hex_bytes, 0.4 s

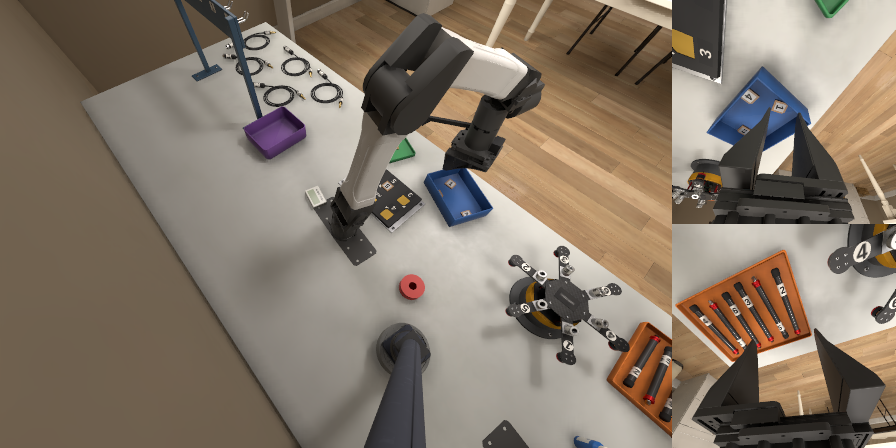R 628 506 -5, 3 100 4, -51 -2 86, 75. L 296 554 468, 9 99 -6, 62 -1 79, 34. Camera 625, 0 89 46, 100 0 0

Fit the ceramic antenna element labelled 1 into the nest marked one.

8007FF8008008008000006A07D785C84F7D39D48C3
